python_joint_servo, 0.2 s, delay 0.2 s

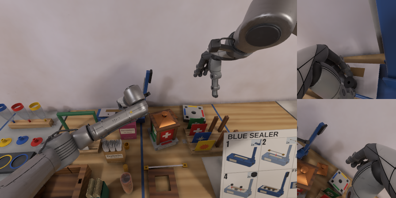R joints 68 75 -31 123 -103 98 -121, 509 -239 410, 0 0 -100, 100 0 0, 104, tips 9 -10 133, 25 112 135, 7 113 135, -11 113 131. L joints 53 16 -56 81 15 -100 94, 717 57 83, -1 0 -100, -81 -58 0, 21, tips 15 -31 134, 26 -70 135, 7 -68 136, -10 -44 64. Torso joints 761. Base. Head -6 40. Camera 140 -11 669, 76 -7 -65, -10 -100 0
right.servo_j([1.195, 1.301, -0.536, 2.140, -1.793, 1.703, -2.119])
right.gripper.move(0.104)
right.move_thumb(0.009, -0.010, 0.133)
right.move_index(0.025, 0.112, 0.135)
right.move_middle(0.007, 0.113, 0.135)
right.move_ring(-0.011, 0.113, 0.131)
left.servo_j([0.920, 0.278, -0.982, 1.415, 0.270, -1.744, 1.644])
left.gripper.move(0.021)
left.move_thumb(0.015, -0.031, 0.134)
left.move_index(0.026, -0.070, 0.135)
left.move_middle(0.007, -0.068, 0.136)
left.move_ring(-0.010, -0.044, 0.064)
torso.move(0.761)
base.move(0.000, 0.000, 0.000)
head.move(-0.098, 0.701)

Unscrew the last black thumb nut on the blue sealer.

right.servo_j([1.194, 1.302, -0.535, 2.140, -1.792, 1.702, -2.119])
left.servo_j([0.922, 0.270, -0.982, 1.408, 0.263, -1.749, 1.659])
left.gripper.move(0.028)
left.move_thumb(0.015, -0.028, 0.134)
left.move_index(0.026, -0.075, 0.135)
left.move_middle(0.007, -0.074, 0.135)
left.move_ring(-0.011, -0.044, 0.064)
